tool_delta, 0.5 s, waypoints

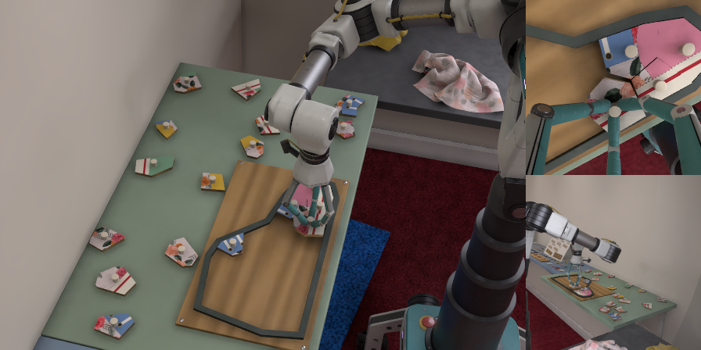R 111 1371 1139, 0 100 -1, 97 0 23, 10, tips 0 -10 199, 10 7 199, -10 6 199. Base. Camera 1420, 0 73 68, 100 -1 0

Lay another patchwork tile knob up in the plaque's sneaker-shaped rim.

R501498511500501503490t500504499i493497497m508497497 B500500500
